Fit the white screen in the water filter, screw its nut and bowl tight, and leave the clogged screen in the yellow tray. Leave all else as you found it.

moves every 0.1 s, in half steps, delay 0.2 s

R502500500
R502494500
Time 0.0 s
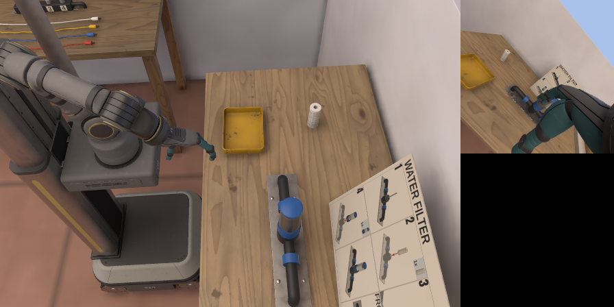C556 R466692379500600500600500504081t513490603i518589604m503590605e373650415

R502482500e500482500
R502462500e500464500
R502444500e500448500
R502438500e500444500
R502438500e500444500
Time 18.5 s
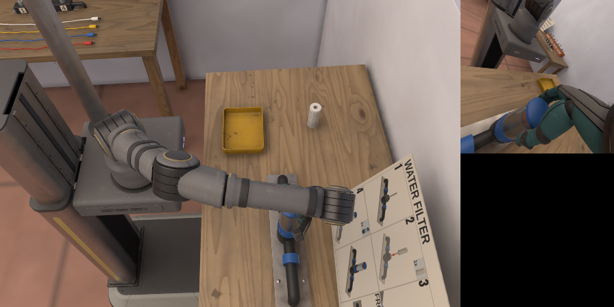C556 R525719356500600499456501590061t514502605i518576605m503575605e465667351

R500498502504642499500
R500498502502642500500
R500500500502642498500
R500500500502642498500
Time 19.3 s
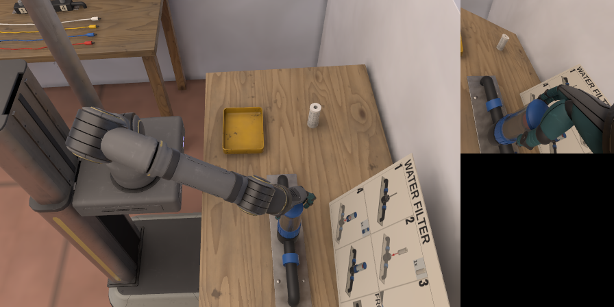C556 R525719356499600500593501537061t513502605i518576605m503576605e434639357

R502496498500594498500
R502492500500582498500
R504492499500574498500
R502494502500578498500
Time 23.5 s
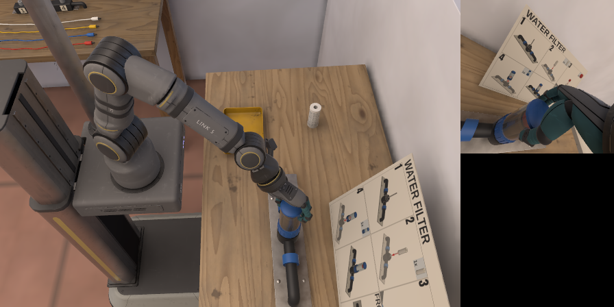C556 R525718356499600500588501452047t512509604i518568605m503568605e439628388

R500502502504406501500
R500500500506388499500
R500498500506374499500
R500498500506364499500
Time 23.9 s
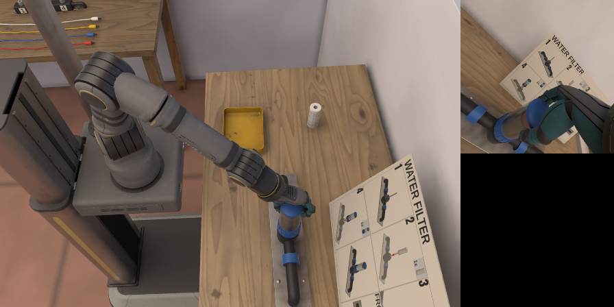C556 R525718356498600498600502495047t513509604i518568605m503568605e437630377

R500498500504360499500
R498500500502358502500
R498500498502360502500
R500500498500360502500
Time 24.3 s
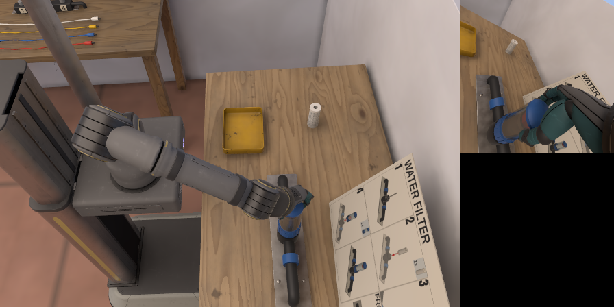C556 R525718356500600499575500566047t513508604i518567605m503567605e437641356

R500500498500360502500
R500500498500360502500
R500500498500360502500
R500500498501374504500t500514499i500490499m500494499
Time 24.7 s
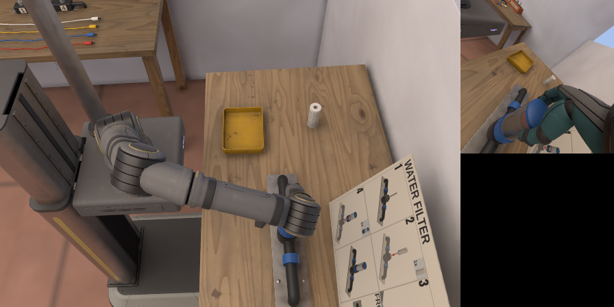C556 R525718356501600499503501600047t513508604i518567605m503567605e452657348

R502500498499416504500t500503500i500498500m500499500
Rt500499500i500501500m500501500
Rt500499500i500501500m500501500
R500500498500500500500t499498500i500501500m500502500
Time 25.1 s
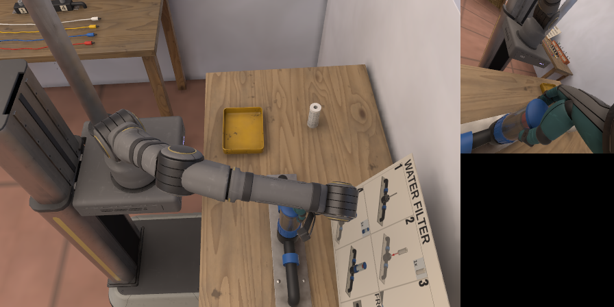C556 R525718356500600500435500576048t514507605i518568606m503567605e468667354

Rt500497500i500502500m500502500
R500500500500516500500t499495500i500506500m500507500
R500500500500556500500t499497500i500506500
R500500500500598500500i500504500
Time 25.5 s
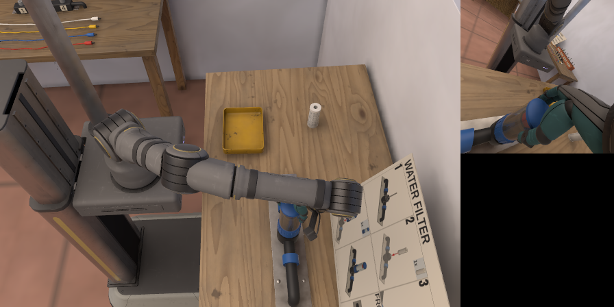C556 R525718356500600500432500573053t514505605i518571606m503570605e469667355

R498498500500628500500i500501500m501501500
R498496502502638500500e390430463
R500496502502642500500
R500498502502642498500
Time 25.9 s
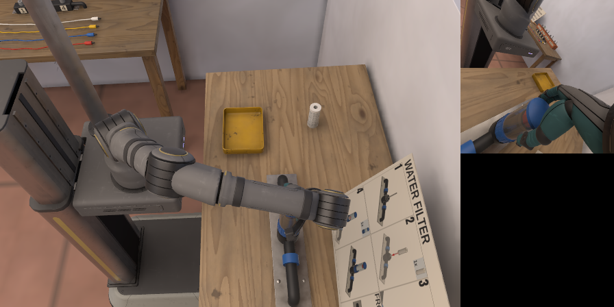C556 R525718356500600499470501595061t513502605i518576606m503576605e460662350

R502498502502642498500
R500500502502642498500
R502500500502642500500
R502500498500640500500
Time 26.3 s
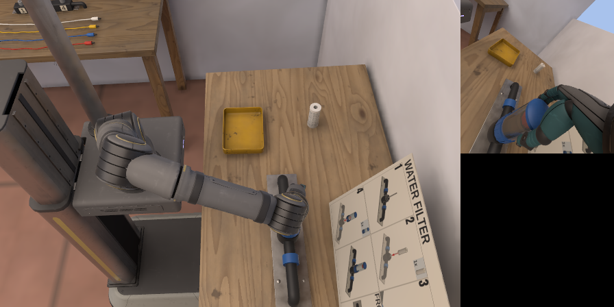C556 R525718356500600499540501592061t513502605i518576606m504576605e442648350

R502502498500632500500t500501500
R500502498498624498500
R500500500500608498500
R502494500499590496500
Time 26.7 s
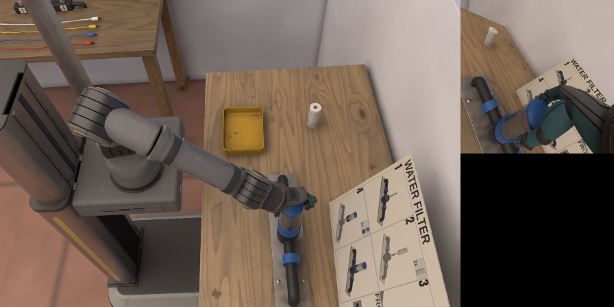C556 R525718356499600500594501533061t513502605i518576606m504576605e435634367

R504492501499578496500
R504494501500572498500
R502496502500578500500
R502496498498586500500e525502540
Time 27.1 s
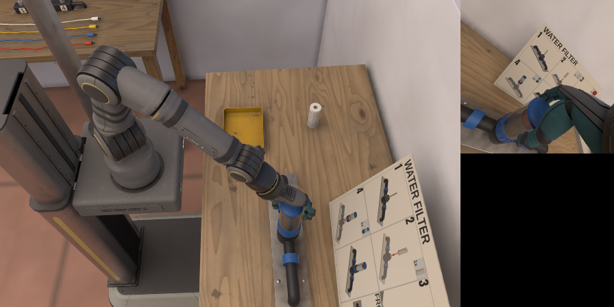C556 R525719356499600501595501467061t513503605i518576606m504576605e438629384

R503496495496594499500
R505496495496610499500
R505496495496624499500
R503496495498636500500
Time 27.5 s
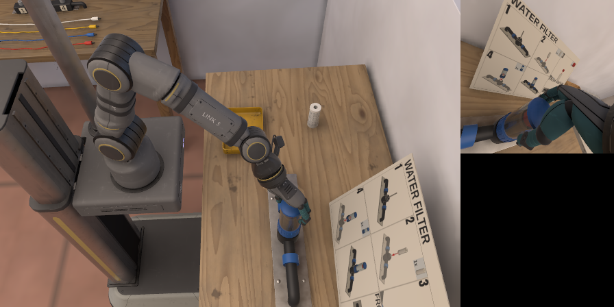C556 R525718356499600502569502427061t513503605i518576606m504576605e442629391

R500498498498640502500
R498500500498640502500
R498502502498640502500
R498502502500640502500
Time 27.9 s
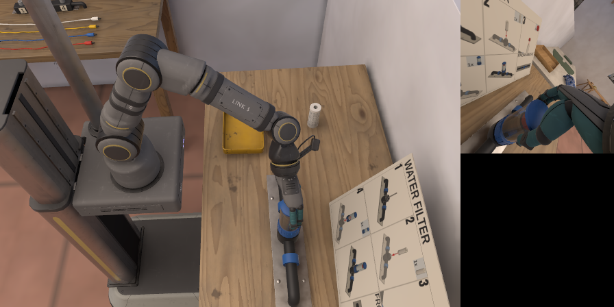C556 R525718355501600501500501400061t513503605i518576606m504576605e454634394

R498500502500640502500
R498500500500640502500
R498500500500634502500t500502500i500499500m500498500
R500502500502598502500t500505500i500496500m500495500
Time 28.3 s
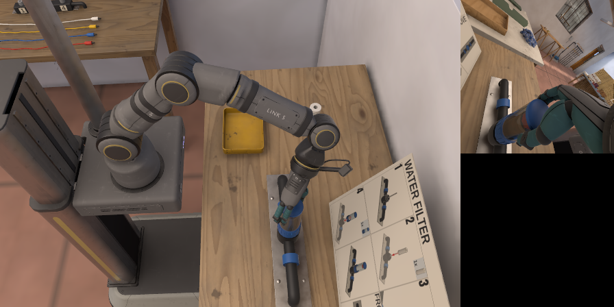C556 R525718355501600500434500425061t513503605i518576606m504576605e470646393

hold
R500500500502518500500t500505500i500496500m500495500
Rt500504500i500496500m500495500
Rt499500500i500496500m500498500
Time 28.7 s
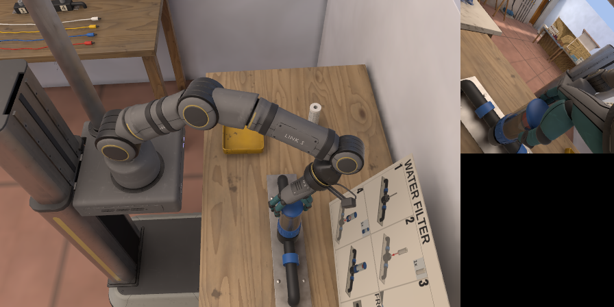C556 R525718355500600500401500487054t513507605i518573606m504572605e478657387

Rt500499500i500496500m499500500
Rt500503500i500499500m500498500
R500500500500494500500t501512499i500494499m500496499
R500500500500458500500t501520498i499489499m500493499
R500500500500416500500t501521497i499488499m500492499
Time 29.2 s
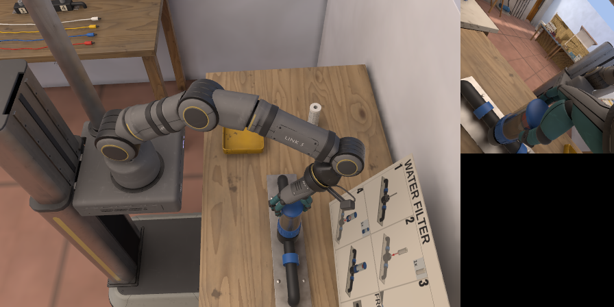C556 R525718355500600500401500489051t513507605i518570606m503570606e478657387

R502498500500380500500t501522496i500486498m500491498e446428538
R502498500500364500500
R502498500498360500500
R502498500498360500500t500522496
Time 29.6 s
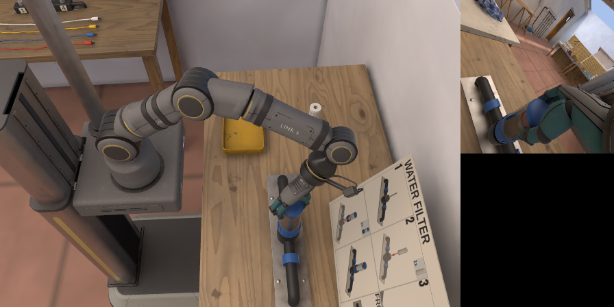C556 R525718355501600500408501462047t514510605i517569605m503569605e474651391

R502498500498360500500
R500498502500360500500
R500498502500362500500
R500498502500364500500
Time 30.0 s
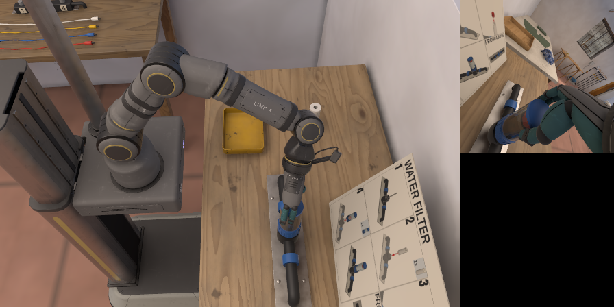C556 R525718355500600500474500403047t513509604i518568605m503569605e460637395

R500498500500374500500
R500500500500388500500
R500500500500400500500e459488472
R500500500500412500500
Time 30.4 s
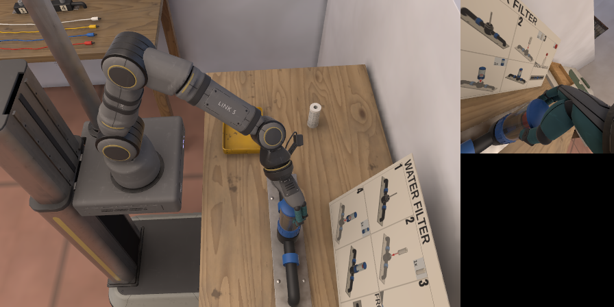C556 R525718356499600500552501414047t513509604i518568605m503569605e445630393

R500500498500422498500
R500500498500430498500e482504451
R500500498502430500500
R500500498502418502500
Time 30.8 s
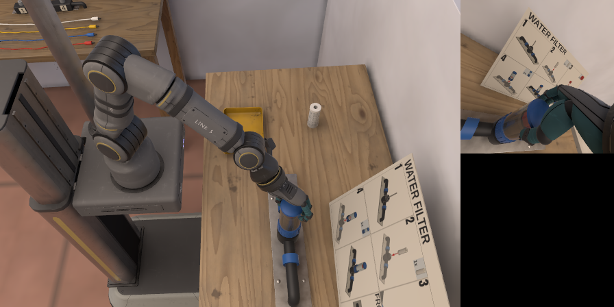C556 R525718356499600500589501454047t513510604i518569605m503569605e439628388

R502498500504404501500
R502496500506388499500
R502494500506376499500e506556378
R502494500506366499500
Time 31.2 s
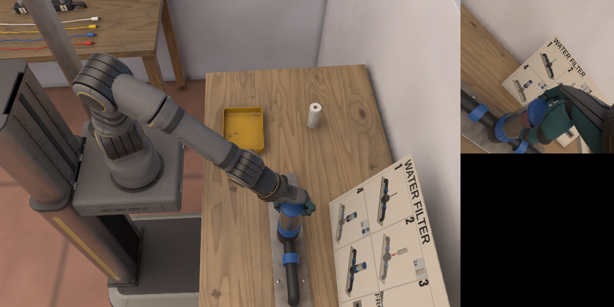C556 R525718356498600498600502499047t513510604i518569605m503570605e436630376

R502494500504362499500
R502494500504362499500
R500494498502362502500
R499496496502386502500
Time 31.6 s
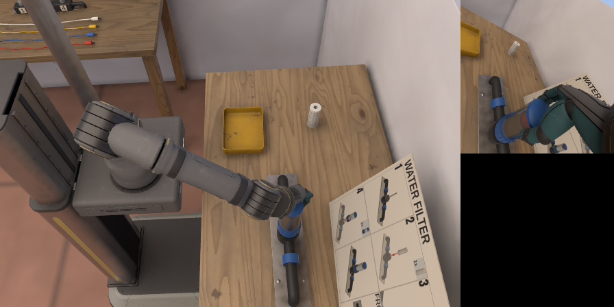C556 R525717356500600499580501560047t513510604i518568605m503569605e438640357

R499498496503430504500
R500498498502470502500
hold
hold
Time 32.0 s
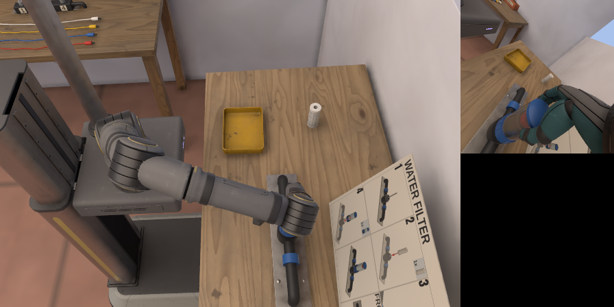C556 R525717356501600500514500599047t513510604i518568605m503569605e450653349

hold
R500480502500504500500
R500458502500508500500
R500426500500512500500
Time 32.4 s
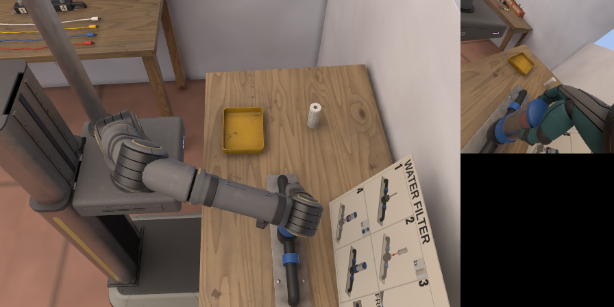C556 R525717356500600500510500599047t513510604i518568605m503569605e451654349

R500406500500518502500
R500388500500522502500
R498382502500524500500
R486384511500526500500
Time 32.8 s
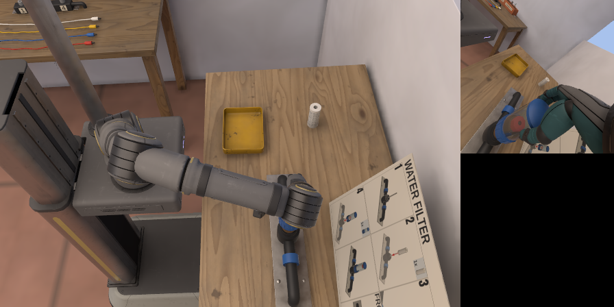C556 R525707356500600500516500599047t513510604i518568605m503569605e449650351

R466398521500528500500
R432434538500530500500
R405474554500528500500
R400514558500526500500i498487499m501491499
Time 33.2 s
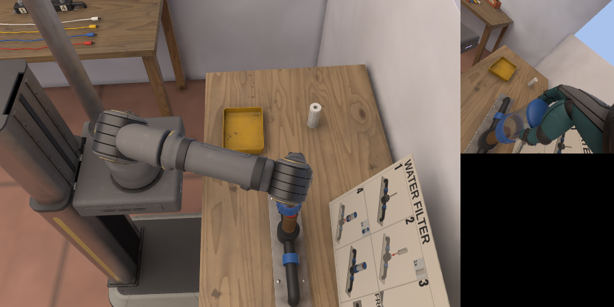C556 R521686358500600500533500594047t513510604i518568605m503569605e443642357

R411536553500524502500
R427556544503522504500
R449584529502524502500
R467612517502524502500
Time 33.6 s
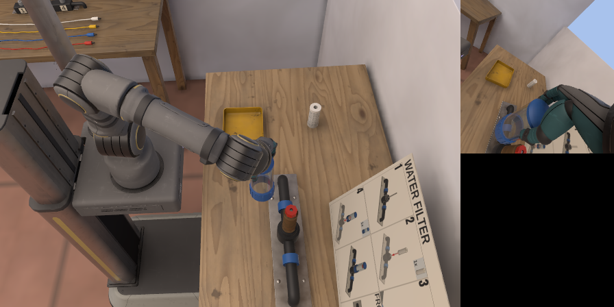C556 R505687367501600499547500588047t513510604i517569606m503569605e429629377

R483632508500524500500
R492638502500522502500
R498638500498518500500
R500632500498514500500
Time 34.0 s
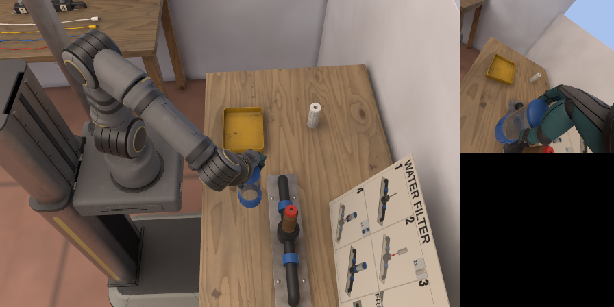C556 R500706371500600500559499580047t513510604i517569606m503569606e430626391

R502616500
R502596502
R502570500
R502548500t500515498i500491499m501494499
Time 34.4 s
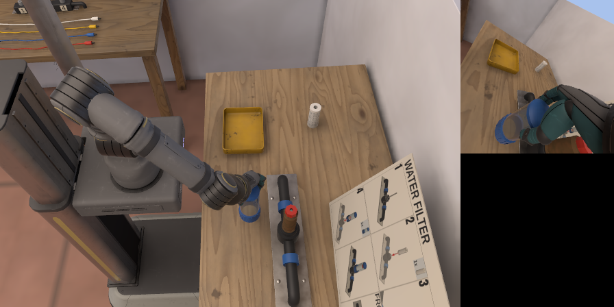C556 R499727371500600500565500576047t513510604i517569606m503569606e428630372

R502524500t500504500i500497500m500498500
Rt500499500i500501500m500501500
Rt500499500i500502500m500502500
R502502500t500499500i500502500m500502500
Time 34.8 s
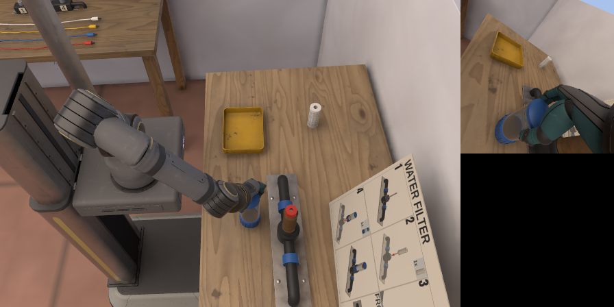C556 R500735371500600500565500576049t513508604i517569606m504569606e430635363

Rt500498500i500503500m500503500
Rt500494500i500506500m500506500
Rt500489500i500509500m500509500
Rt500493500i500506500m500506500
Rt500497500
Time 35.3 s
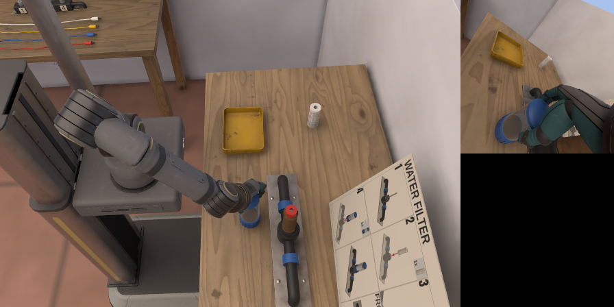C556 R500736371500600500566500576056t513505604i517573606m503573606e430635363

R500494500
R500478500
R500454500
R502428500
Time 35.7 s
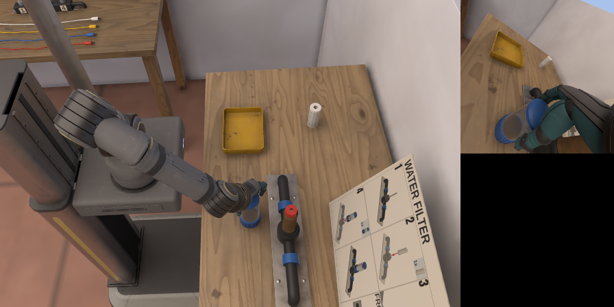C556 R500735371500600500566500576069t513498605i517579606m503579606e430635363

R504412499
R515406493
R531410483t500503500i500498500m500497500
R561428467502504500500t500509500i500493500m500492500
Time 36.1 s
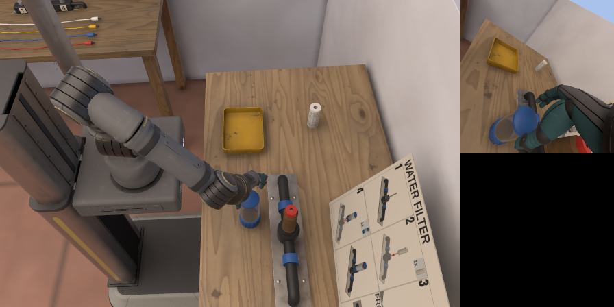C556 R500723370500600499566500575068t513498605i517579606m503579606e428630372

R586450452502510500500t500512500i500490500m500488500
R604470440502514500500t500511500i500490500m500488500
R606488439500518500500t500504500i500492500m500495500
R588512451500518500500t500503500i500496500m500497500
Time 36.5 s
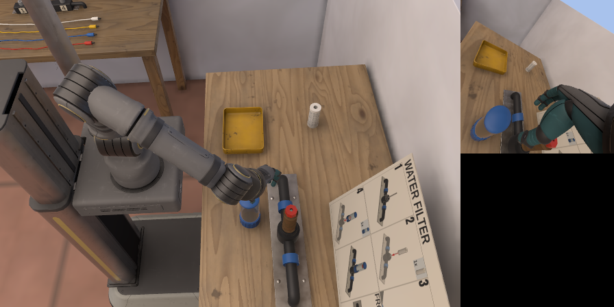C556 R510711365500600500568500574051t513508605i517571606m503570606e429630373

R564536464498518500500t500503500i500495500m500495500
R535550481500516498500i500494500m500494500
R516548490500514498500t500504500i500494500m500494500
R504532497t500504500i500493500m500494500
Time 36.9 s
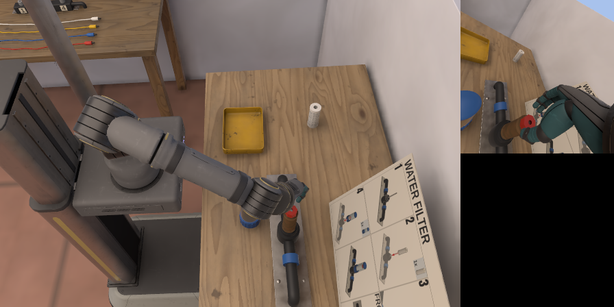C556 R524714357499600500575500566039t513512605i517564606m504564606e437637361

R500516500t500505500i500493500m500494500
Rt500505500i500493500m500494500
Rt500505500i500497500m500494500
Rt500505500i500499499m500499499
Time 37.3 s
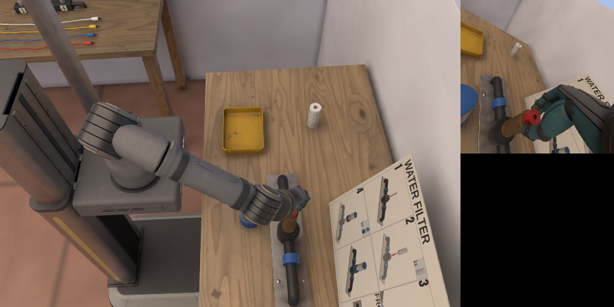C556 R525719356500600501578500563027t513517605i517556606m504556606e439639359

Rt500502500i500495499m500498499
Rt500510498i500490497m500495498
Rt501517495i500484495m500492497
Rt502522493i499482494m500490497
hold
Rm501490496
R500500498498496500500i499483494
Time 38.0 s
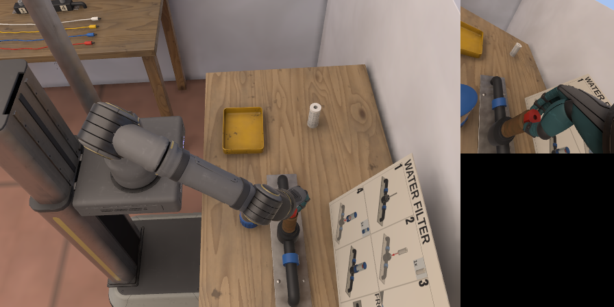C556 R525719356500600501578500563020t513521605i518553606m503554606e439639359

R500500498498482500500
R500500498500462500500
R500500498500436500500
R500500498500416500500
R500500498500392500500
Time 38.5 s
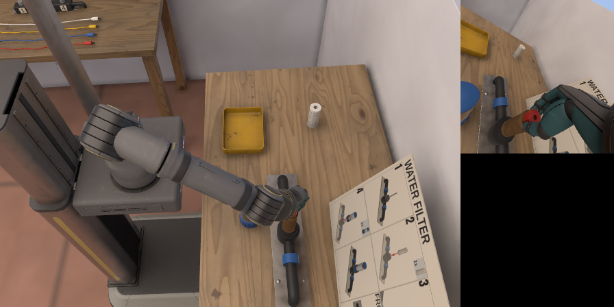C556 R525719356500600500572500569020t514521605i518553606m504553606e440641357

R500500498500376500500t499515496i499487496m500493498
R499500496500364500500t499517494i499486495m500493497
R499500496498360500500t499520494i499484495m500492497
R502500498498358502500t499522493i499482494m501491497
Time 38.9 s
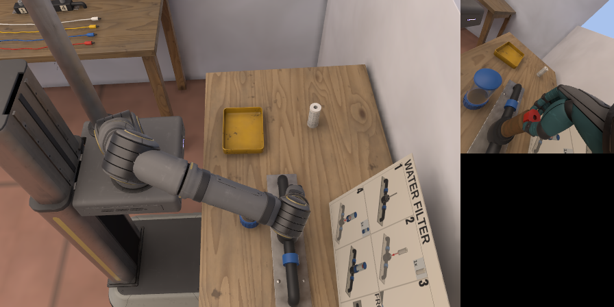C556 R525719356501600500523500597020t515521605i518553606m504553606e449651351

R502500498498360502500t499521493m501491496
R502500498498368502500i500482493
R504500499498378500500t499520493i500483493e559510569
R504500499498408500500t500510498i500492498m500496499e540490563
